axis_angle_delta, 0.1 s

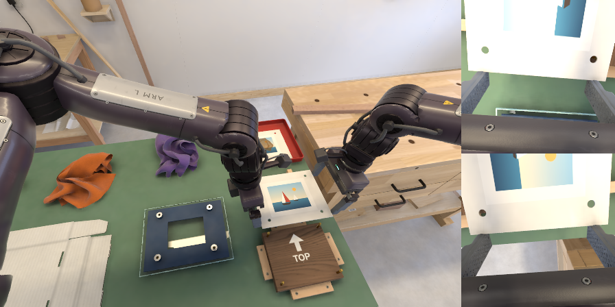R 445 -246 79, -4 16 -99, 98 20 0, 110. L 403 -44 80, 3 -16 -99, -98 -20 0, 110. Base. Head 2 50. Camera 132 1 603, 64 2 -77, 4 -100 0

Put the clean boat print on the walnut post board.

right position: 0.0 0.3 0.0; rotation: 0.98 0.18 0.05 0.6
left position: 0.1 -0.4 0.1; rotation: -0.98 -0.18 -0.05 0.7
base: -0.9 -0.1 0.0
